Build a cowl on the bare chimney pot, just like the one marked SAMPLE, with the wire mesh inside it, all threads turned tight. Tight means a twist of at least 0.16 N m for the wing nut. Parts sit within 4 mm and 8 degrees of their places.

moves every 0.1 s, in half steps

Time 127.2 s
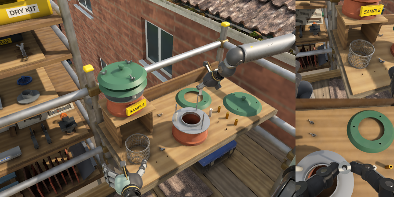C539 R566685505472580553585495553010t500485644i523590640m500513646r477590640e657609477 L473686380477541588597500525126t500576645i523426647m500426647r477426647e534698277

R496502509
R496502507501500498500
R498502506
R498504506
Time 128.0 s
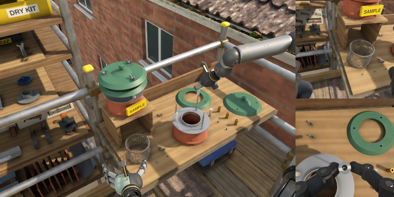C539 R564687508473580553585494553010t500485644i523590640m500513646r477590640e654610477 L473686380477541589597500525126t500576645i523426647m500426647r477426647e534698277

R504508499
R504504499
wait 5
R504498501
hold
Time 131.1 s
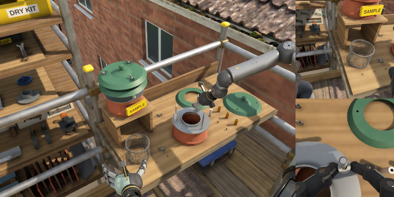C539 R564718507472580553585494553014t500483645i523590639m500515646r477590639e650625480 L473686380477541589597500525126t500576645i523426647m500426647r477426647e534698277

Rt500497500m500503500
R502498501t500494500i500504497m500506500r500504497
Rt500494500i500508494r500508494
Rt500496500i500510492r500510492
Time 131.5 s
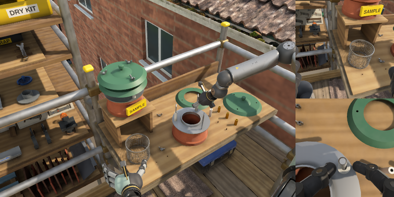C539 R564718508472580553585494553024t500477645i523594636m500520646r477594636e650625480 L473686380477541589597500525126t500576645i523426647m500426647r477426647e534698277

Ri500509493m500502500r500509493
Ri500506495
Rr500503497
Ri500501499r500501499
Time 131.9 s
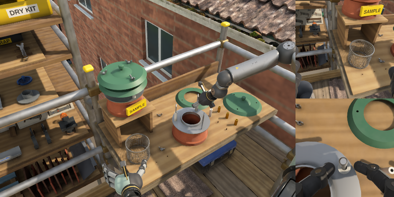C539 R564718508472580553585494553026t500476645i523600631m500521646r477601631e650625480 L473686380477541589597500525126t500576645i523426647m500426647r477426647e534698277

Ri500502498r500501499
R505496497i500503497r500504497
R519480484
R537464477500502500500t500498500m500503500r500502498
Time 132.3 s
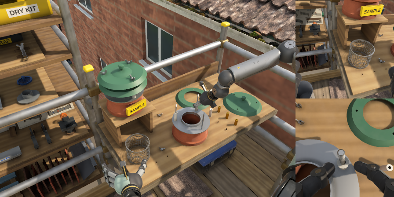C539 R567715505472580553585494553027t500476645i523600631m500521646r477603629e651624481 L473686380477541588597500525126t500576645i523426647m500426647r477426647e534698277

R558458499502506501500
R573470528501510502500
R578510541499512502500
R575548545500514500500
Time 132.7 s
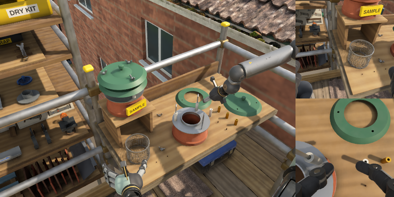C539 R582713511476580556588495546031t500475645i523600631m500524646r477603629e663622483 L473686380477541589597500525126t500576645i523426647m500426647r477426647e534698277

R564576538500514500500
R550584530501512502500e518542509
R539574523501510502500e513542507
R531552516502508501500e517546505
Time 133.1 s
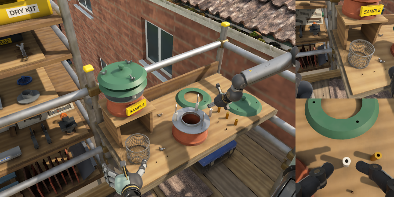C539 R591730517480579558592495539031t500475645i523600631m500524646r477603629e669631485 L473686380477541588597500525126t500576645i523426647m500426647r477426647e534698277

R519528507e511538505
Re506514500
hold
hold
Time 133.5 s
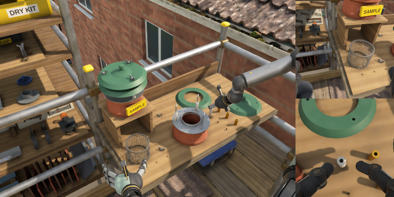C539 R593732518481579558592495538031t500475645i523600631m500524646r477603629e671635485 L473686380477541588597500525126t500576645i523426647m500426647r477426647e534697277

hold
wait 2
R501500498
hold
hold
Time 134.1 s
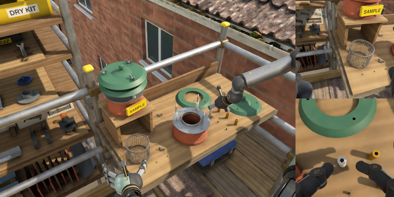C539 R593732518481579558593495538031t500475645i523600631m500524646r477603629e670636485 L473686380477541588597500525126t500576645i523426647m500426647r477426647e534698277

hold
R496514509
R491530518t500501500i500502498m500499500
R492536516
